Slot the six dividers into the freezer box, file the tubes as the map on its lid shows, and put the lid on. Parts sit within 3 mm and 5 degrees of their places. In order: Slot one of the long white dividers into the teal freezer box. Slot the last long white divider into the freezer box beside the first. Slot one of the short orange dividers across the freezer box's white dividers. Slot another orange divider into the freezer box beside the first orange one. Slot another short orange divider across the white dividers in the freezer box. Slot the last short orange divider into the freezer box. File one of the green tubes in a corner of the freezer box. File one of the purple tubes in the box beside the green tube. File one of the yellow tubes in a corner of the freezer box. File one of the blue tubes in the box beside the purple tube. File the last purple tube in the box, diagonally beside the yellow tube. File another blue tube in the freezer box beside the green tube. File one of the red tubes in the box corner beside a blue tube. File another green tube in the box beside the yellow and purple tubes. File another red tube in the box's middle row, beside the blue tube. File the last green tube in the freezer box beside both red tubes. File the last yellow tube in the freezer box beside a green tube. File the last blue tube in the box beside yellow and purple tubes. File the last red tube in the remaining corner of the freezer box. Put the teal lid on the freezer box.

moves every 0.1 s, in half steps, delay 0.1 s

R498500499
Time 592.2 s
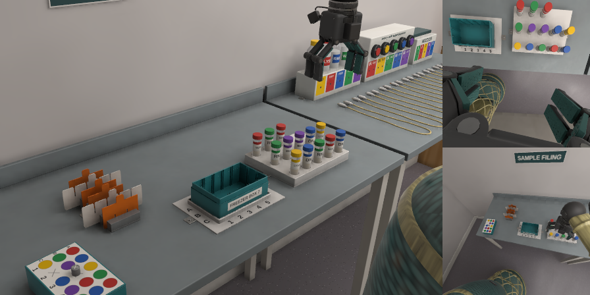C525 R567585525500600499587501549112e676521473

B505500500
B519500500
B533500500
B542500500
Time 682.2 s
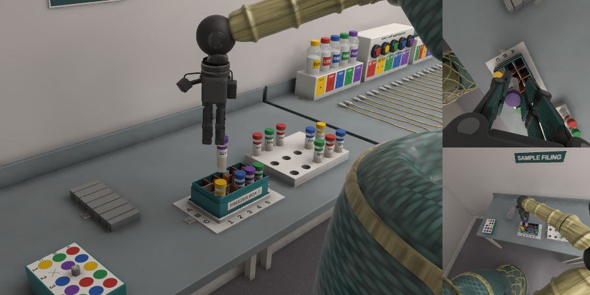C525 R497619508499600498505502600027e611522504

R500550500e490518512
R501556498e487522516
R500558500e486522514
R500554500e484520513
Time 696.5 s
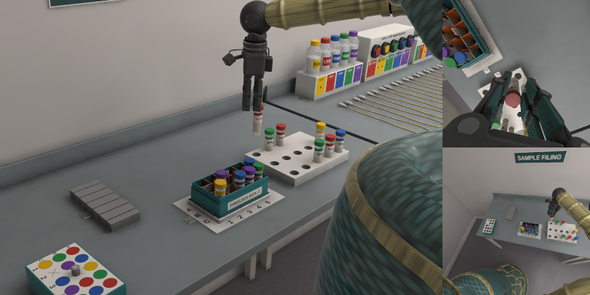C525 R522616562499600499505501600027e630535513

R464484407
R463496406
R463504406e482480488
R466508414e483486492
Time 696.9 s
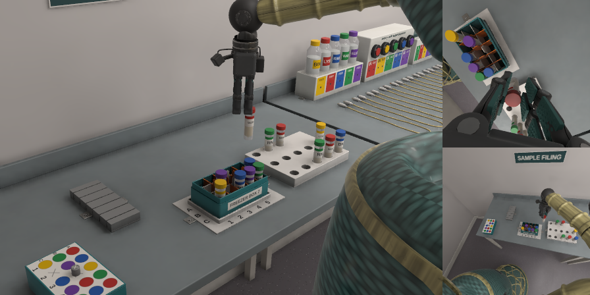C525 R514613542500600499505501600027e627528508

R475512439
R485514465
R494512485
hold
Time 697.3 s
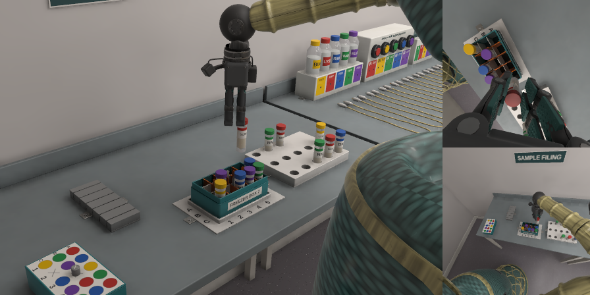C525 R510616531500600499505501600027e624525506

hold
hold
R500516500
R500534500
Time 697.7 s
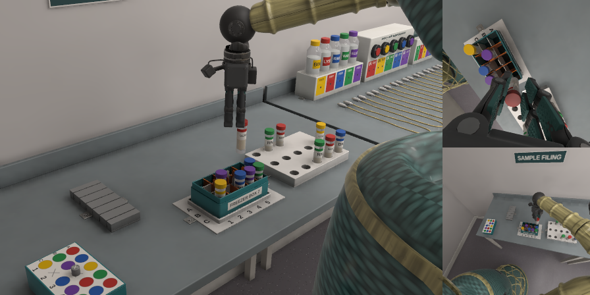C525 R510617531500600498505502600027e624526507

R500548500
R498550499e494520513
R498554499e493522515
R500556500e492520514
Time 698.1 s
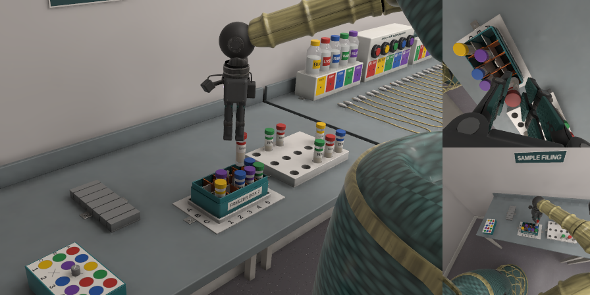C525 R510627531500600498505502600027e622528509

R500556500e490520515
R500550500e492520514
R500540497
R500530497
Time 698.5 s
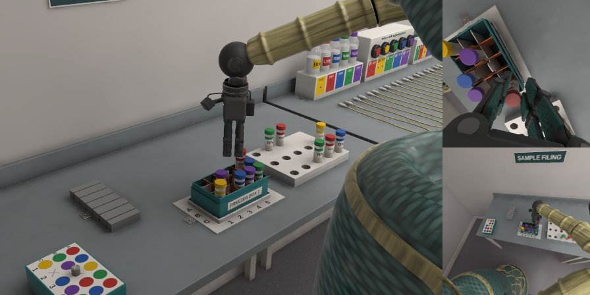C525 R510639530500600498505502600027e619534512

R498514499
hold
hold
R500500500500500500510
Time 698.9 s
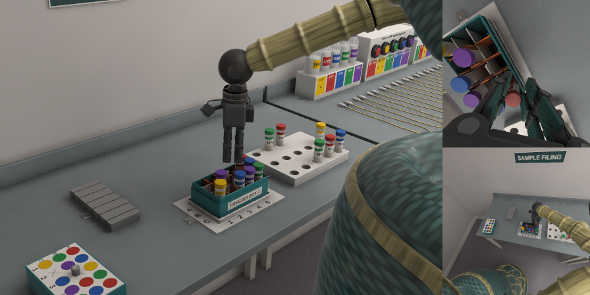C525 R510641530500600499505502600027e619534512

R500500500500500500507
hold
hold
R500496500
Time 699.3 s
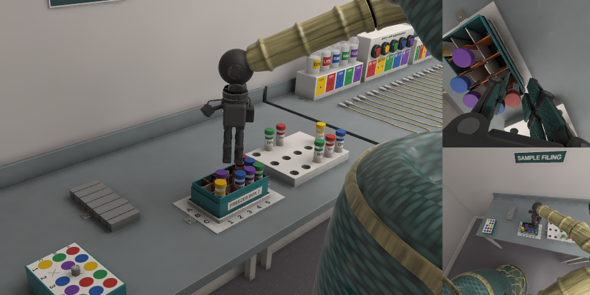C525 R510641530500600498505502600034e619534512

R500484500
R504470501500500500504
R525460510
R551458523e560494492
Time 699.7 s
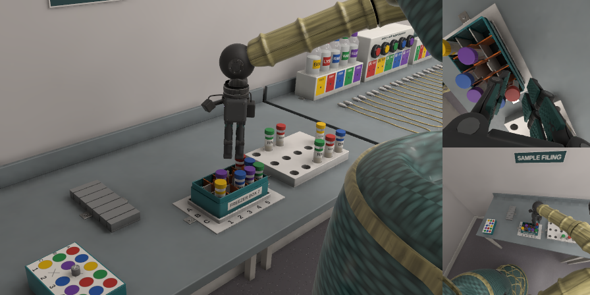C525 R512636531500600499505501600039e622532511

R575470534e578504496
R587488542e585510496
R591498543e585514496
R591500543e585518493
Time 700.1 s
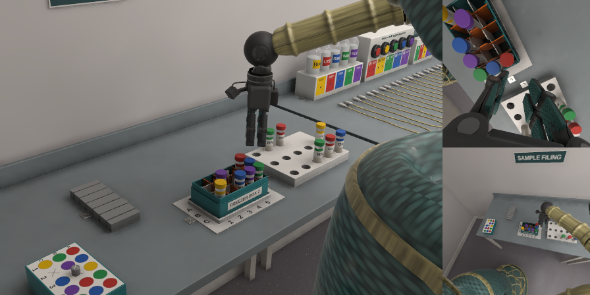C525 R530632540499600498505502600038e640534510

R591498543e582518491
R593500544e578520488
R590500544e577522487
R589502543e575526486
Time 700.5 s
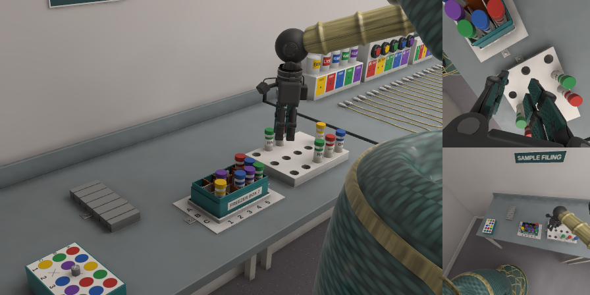C525 R550632549499600498505502600038e658538508

R587506542e570526487
R581512537e561526488
R554518525
R527522514
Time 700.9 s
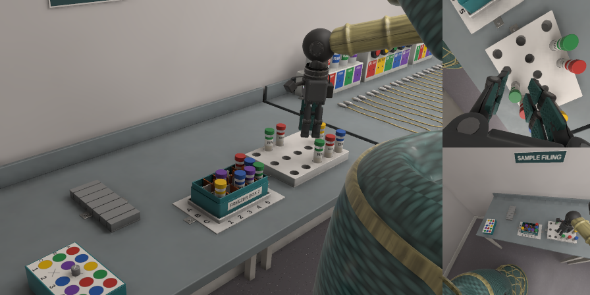C525 R566634557499600498505502600038e669543506

R507514503
R500504500
hold
hold
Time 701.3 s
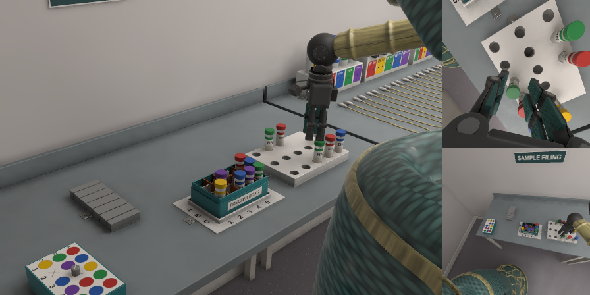C525 R568636558500600499505501600038e671545505

R498510499
R500522500
R500528500
R500524500
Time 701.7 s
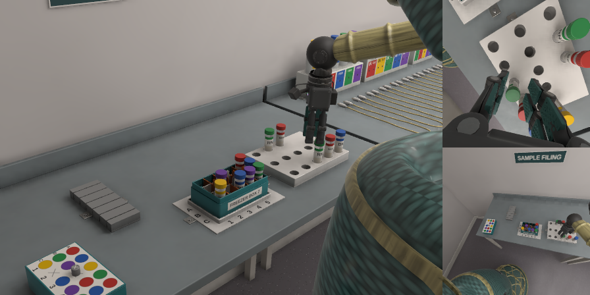C525 R568640558500600499505501600038e670546506

R500514497
hold
hold
R498498499500500500484
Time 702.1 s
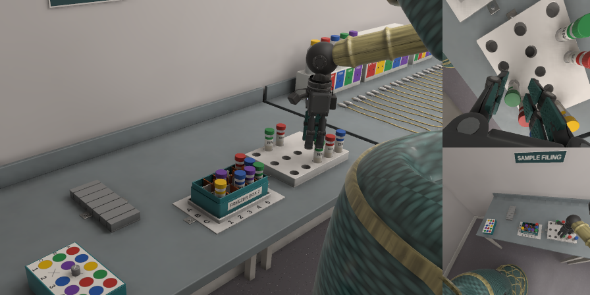C525 R568642558500600499505501600038e670546507

hold
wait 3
R500500500500500500494
hold
hold
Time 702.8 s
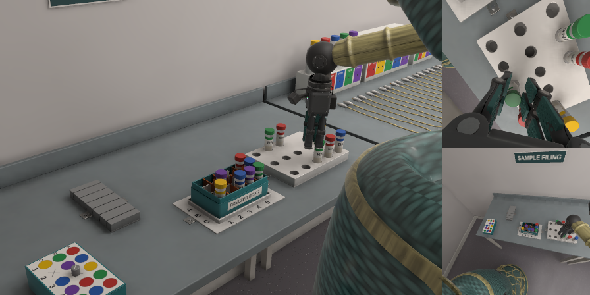C525 R568642558500600499505502600027e670546507

hold
R498486499
R498472499
R498460499e509494492
R498452499
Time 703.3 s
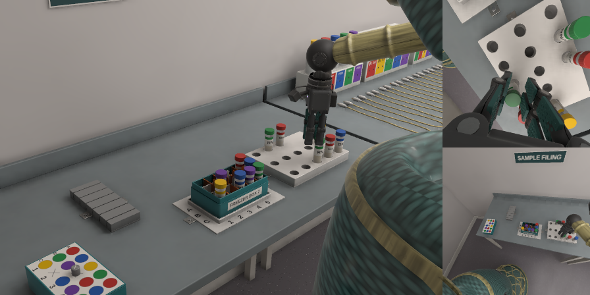C525 R568638558500600499505501600027e671545506

R500432500
R495410496
R475404480e493466484
R453418462
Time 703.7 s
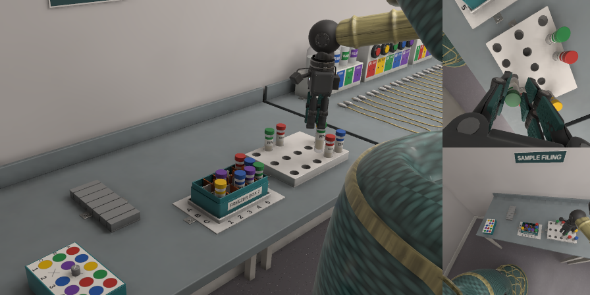C525 R567625558499600499505501600027e672541503

R430450449
R415476440500500500500e442462502
R407492433e435468507
R407498433e433472507
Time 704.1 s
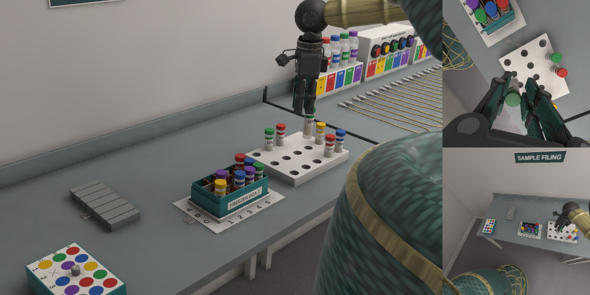C525 R551613546500600499505501600027e659531502

R410502433e429472505
R410502433e425472504
R409500435e423474503
R407498433e420476500
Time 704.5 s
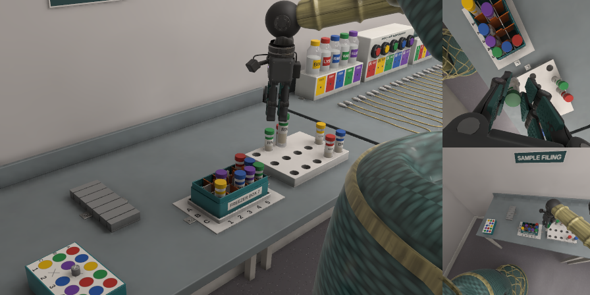C525 R534613534500600499505501600027e647526503

R409500435e417478498
R409500435e416478497
R409500435e415480494
R409500435e413482490
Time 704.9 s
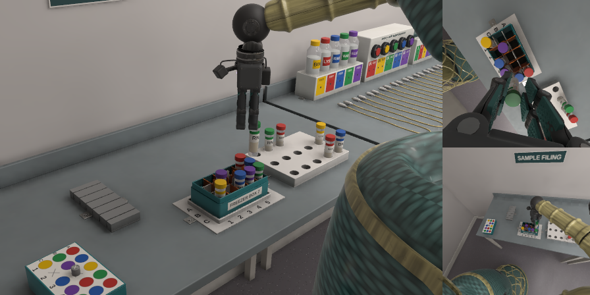C525 R512613518500600499505501600027e624519502

R410502436e413486490
R418506439e419490489
R440514457e439498492
R466516475e463502498
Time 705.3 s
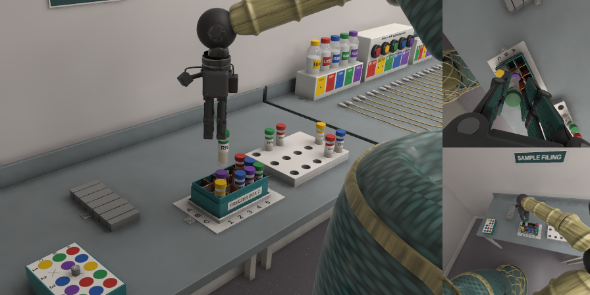C525 R494614504500600499505501600027e607517499

R486510492e486504502
R497504497
hold
hold
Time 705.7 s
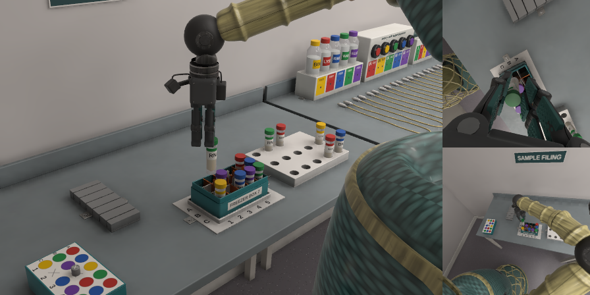C525 R491616502499600498505502600027e605517499

R501516498
R501534498
R500546500
R498550499e487518513
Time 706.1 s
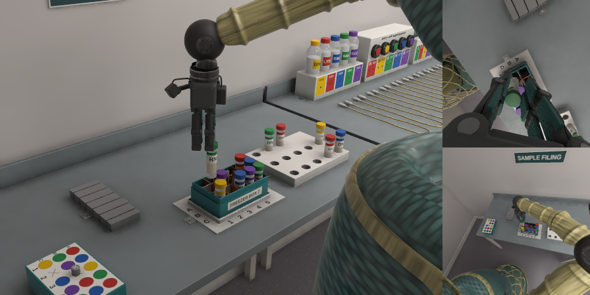C525 R491621502499600499505501600027e603519500

R498554499e486520514
R500556500e483520515
R500556500e484518513
R500550500e486518512
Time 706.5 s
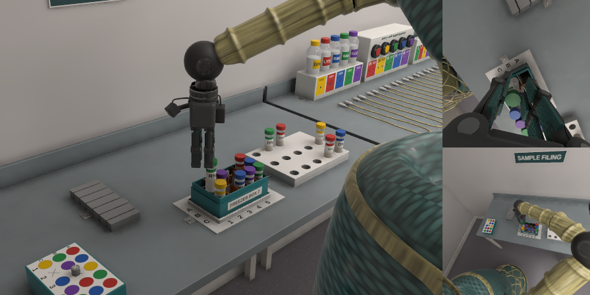C525 R491633502500600498505502600027e600523503

R500540500
R500528500
R500514500
hold
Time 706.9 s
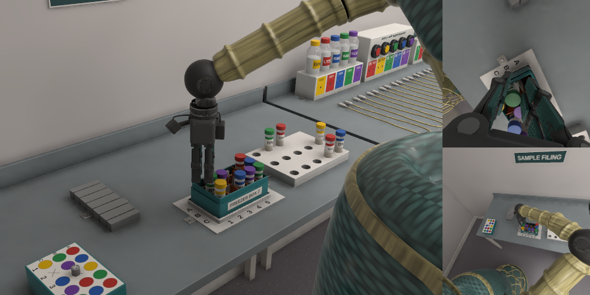C525 R491641502499600498505502600027e598525505

hold
R500500500500500500510
R500500500500500500507
hold
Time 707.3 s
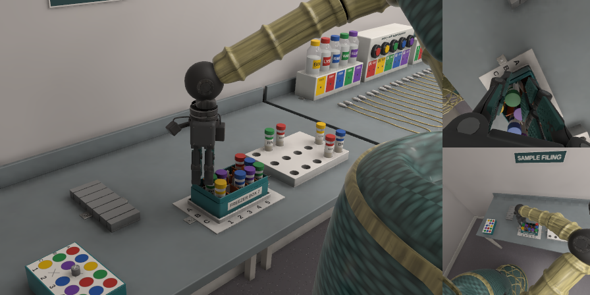C525 R491641502499600499505502600035e598525505

hold
R498490499
R500474500
R515460510500500500504
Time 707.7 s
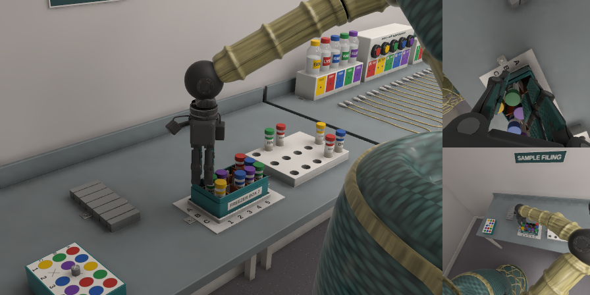C525 R491640502499600498505502600034e598525505

R543456529e560490502
R570466551e582500509
R584484562e590508513
R587496564e591512511
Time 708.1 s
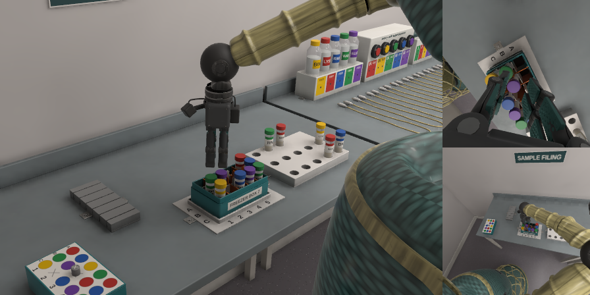C525 R502632510499600499505501600035e609523505

R588500566e589516510
R588500566e586518508
R588500566e586518505
R588500566e584520501
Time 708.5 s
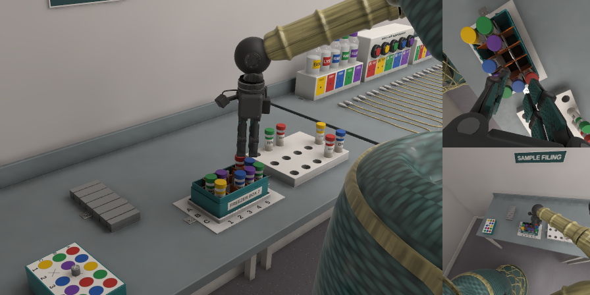C525 R523632526499600498505502600038e634528507

R587500564e581522498
R588500566e579524497
R588498566e576524494
R588498566e572526493
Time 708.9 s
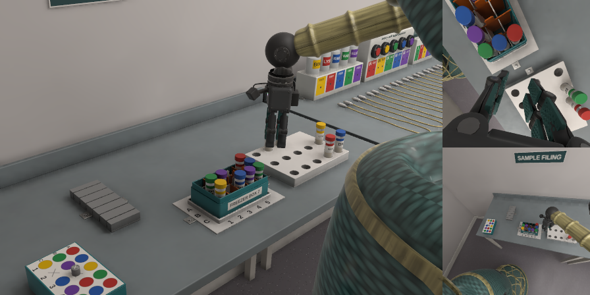C525 R540632539499600498505502600038e647532507

R588498566e570528492
R588500566e566528491
R588500566e562528490
R586502566e556528491
